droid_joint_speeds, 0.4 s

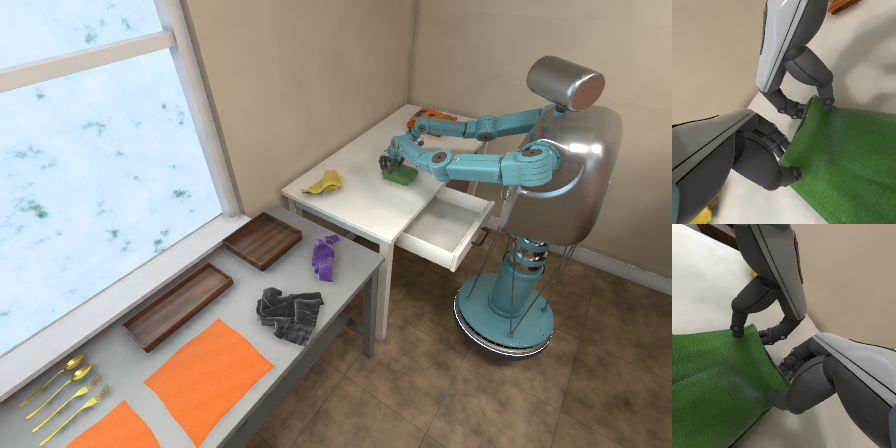R joints 71 -2 -40 38 34 -56 -1, 700 -46 846, 0 0 -100, 90 44 0, 24, tips 15 28 124, 21 66 125, 4 66 126. L joints 78 2 -68 37 55 -49 9, 699 40 842, 0 0 -100, -90 43 0, 25, tips 15 -27 124, 21 -67 126, 4 -67 125. Torso joints 270. Base. Camera -30 1331 1759, 49 -58 -65, -79 -61 -4

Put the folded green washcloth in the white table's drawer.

[-0.02, 0.01, 0.00, 0.02, -0.01, 0.05, 0.01, 0.64, -0.001, -0.010, 0.000, 0.000, 0.009, 0.000, 0.000, 0.010, 0.000, -0.02, 0.03, 0.00, 0.06, -0.03, 0.04, 0.04, 0.63, 0.000, 0.008, 0.000, 0.000, -0.007, 0.000, 0.000, -0.009, 0.000, 0.000, 0.000, 0.000, 0.000]
